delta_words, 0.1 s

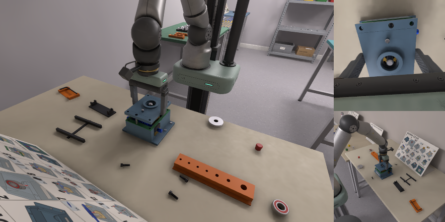R -48 326 477, 0 100 0, -88 0 48, 100. Base. Camera 421, 2 59 81, 100 -4 0

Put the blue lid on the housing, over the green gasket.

R down 6 tipnear 1 close 10
